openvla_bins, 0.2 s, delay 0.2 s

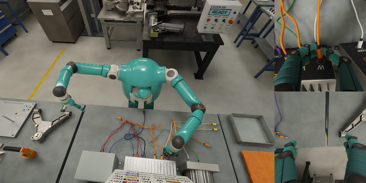R -485 139 1015, 0 59 81, -100 -6 4, 126, tips 0 -75 146, 12 74 147, -12 74 147. L 229 449 946, -3 66 75, 97 21 -14, 9, tips 0 12 145, 12 -15 146, -12 -15 147. Base. Camera 1972, 0 -60 -80

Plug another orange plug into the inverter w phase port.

128 128 128 128 128 128 255 128 128 128 128 128 128 128 128 128 127 132 126 128 128 128 0 128 124 126 128 130 126 128 131 126 128 128 128
